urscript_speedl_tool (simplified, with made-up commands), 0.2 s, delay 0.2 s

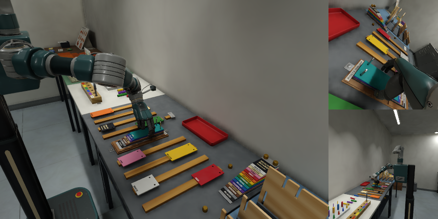R -82 549 812, 1 100 -1, 52 -2 -86, 62, tips 15 8 125, 24 85 125, 7 85 125, -10 40 64, -21 39 58. Base. Camera 598, 0 47 88, 100 0 0

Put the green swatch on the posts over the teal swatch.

speedl(in_tool([0.017, -0.024, -0.102, 0.00, 0.00, 0.00]), a=5)
rq_move(90)
set_thumb([0.000, 0.000, 0.000])
set_index([0.000, 0.000, 0.000])
set_middle([0.000, 0.000, 0.000])
set_ring([0.000, 0.000, 0.000])
set_little([0.000, 0.000, 0.000])
set_base([0.000, 0.000, 0.00])
